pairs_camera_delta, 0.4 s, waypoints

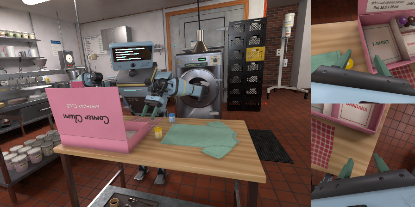R -418 8 1299, 11 99 3, -98 12 -16, 60. L -44 73 999, -36 90 -25, -72 -10 68, 69. Base. Camera 436, -7 -97 -24

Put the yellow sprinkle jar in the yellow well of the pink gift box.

R: position x=+0 y=+0 z=+0 | L: position x=+71 y=+27 z=+15 rotation rx=-1.6 ry=-4.7 rz=+0.1 | base forward=+0 left=+0 turn_left=+0.0
